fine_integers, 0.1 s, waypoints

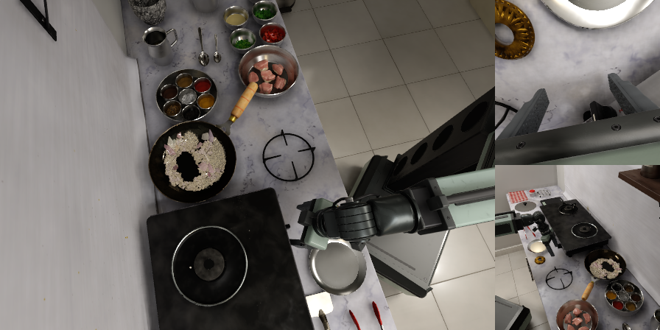R 422 -474 867, 5 -29 -95, 98 19 0, 88. Camera 583 -528 1665, -28 -18 -94, -52 85 -1
42246,-47381,86663,18411,22348,-2840,8800

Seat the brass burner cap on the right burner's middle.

42698,-48081,87508,20099,19913,-4041,8800
